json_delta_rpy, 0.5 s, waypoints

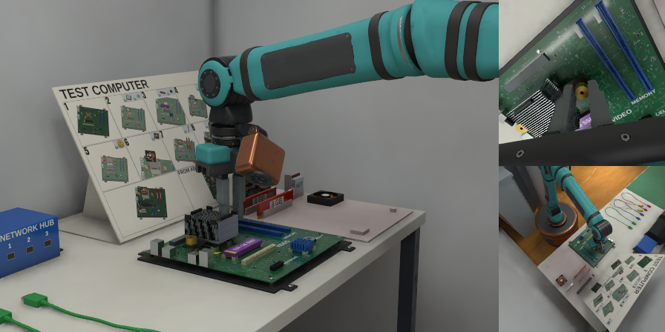R 765 224 54, 0 0 -100, 10 -100 0, 17. Camera -272 720 388, 87 -45 -22, -46 -89 -1

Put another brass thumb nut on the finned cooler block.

{"arm": {"position": {"x": 0.7, "y": 0.1, "z": -7.6}, "rotation": {"roll": -0.2, "pitch": 0.0, "yaw": -38.6}, "grip": 0.00}}
